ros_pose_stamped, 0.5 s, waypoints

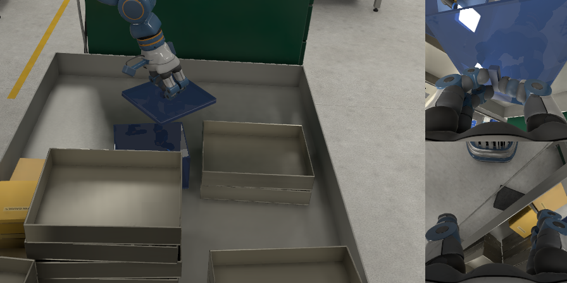R 444 56 918, 0 0 -100, 0 100 0, 115, tips 0 -72 116, 15 70 117, -15 70 117. L 508 615 835, 25 22 -94, -97 12 -22, 8, tips 0 14 106, 15 -18 109, -15 -14 110. Camera 1359 -158 1491, -55 61 -57, 71 70 6
right_pose: {position: {x: 0.4445, y: 0.0555, z: 0.9181}, orientation: {x: 0.000, y: -1.000, z: 0.000, w: 0.000}}
right_gripper: {position: 0.1146}
right_thumb: {thumb_x: 0.0000, thumb_y: -0.0716, thumb_z: 0.1158}
right_index: {index_x: 0.0152, index_y: 0.0704, index_z: 0.1174}
right_middle: {middle_x: -0.0153, middle_y: 0.0704, middle_z: 0.1174}
left_pose: {position: {x: 0.5080, y: 0.6154, z: 0.8346}, orientation: {x: -0.664, y: 0.729, z: -0.001, w: 0.168}}
left_gripper: {position: 0.0078}
left_thumb: {thumb_x: 0.0000, thumb_y: 0.0142, thumb_z: 0.1064}
left_index: {index_x: 0.0151, index_y: -0.0182, index_z: 0.1094}
left_middle: {middle_x: -0.0155, middle_y: -0.0143, middle_z: 0.1099}

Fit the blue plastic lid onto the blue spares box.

right_pose: {position: {x: 0.4446, y: 0.0554, z: 0.9181}, orientation: {x: 0.000, y: -1.000, z: 0.000, w: 0.000}}
left_pose: {position: {x: 0.5581, y: 0.5314, z: 0.8337}, orientation: {x: -0.490, y: 0.853, z: -0.054, w: 0.172}}
left_gripper: {position: 0.0000}
left_thumb: {thumb_x: 0.0000, thumb_y: 0.0119, thumb_z: 0.1049}
left_index: {index_x: 0.0151, index_y: -0.0148, index_z: 0.1076}
left_middle: {middle_x: -0.0150, middle_y: -0.0089, middle_z: 0.1062}
